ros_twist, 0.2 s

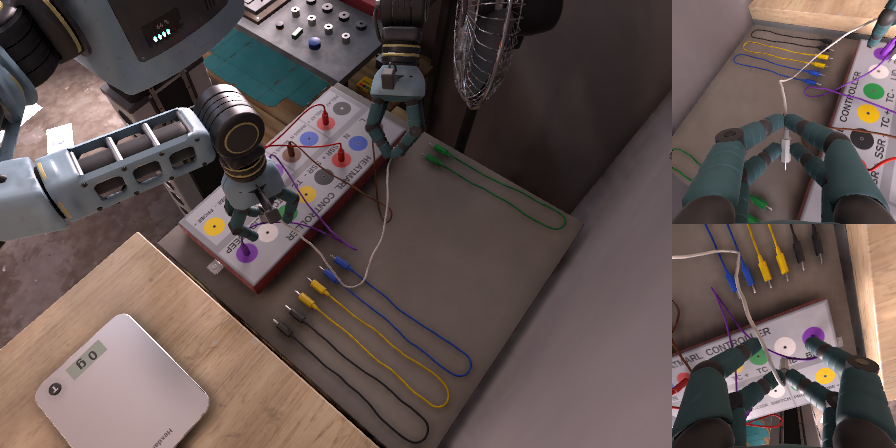R 400 -135 119, 4 -1 -100, -34 -94 0, 44, tips 19 -30 131, 19 30 131, -19 8 126, -19 -8 126. L 491 89 146, 38 -56 -74, -90 -41 -16, 0, tips 19 7 130, 19 -7 130, -19 -10 131, -19 14 131. Base. Camera 745 -327 751, -34 35 -87, 77 64 -4

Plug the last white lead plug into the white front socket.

right_twist: {linear: {x: 0.002, y: -0.004, z: -0.031}, angular: {x: 0.00, y: 0.00, z: 0.00}}
right_gripper: {position: 0.043}
right_thumb: {thumb_x: 0.000, thumb_y: 0.000, thumb_z: 0.000}
right_index: {index_x: 0.000, index_y: 0.000, index_z: 0.000}
right_middle: {middle_x: 0.000, middle_y: 0.000, middle_z: 0.000}
right_ring: {ring_x: 0.000, ring_y: 0.000, ring_z: 0.000}
left_twist: {linear: {x: 0.002, y: 0.000, z: -0.001}, angular: {x: 0.00, y: 0.00, z: 0.00}}
left_gripper: {position: 0.000}
left_thumb: {thumb_x: 0.000, thumb_y: 0.000, thumb_z: 0.000}
left_index: {index_x: 0.000, index_y: 0.000, index_z: 0.000}
left_middle: {middle_x: 0.000, middle_y: 0.000, middle_z: 0.000}
left_ring: {ring_x: 0.000, ring_y: 0.000, ring_z: 0.000}
cmd_vel: {linear: {x: 0.000, y: 0.000}, angular: {z: 0.00}}
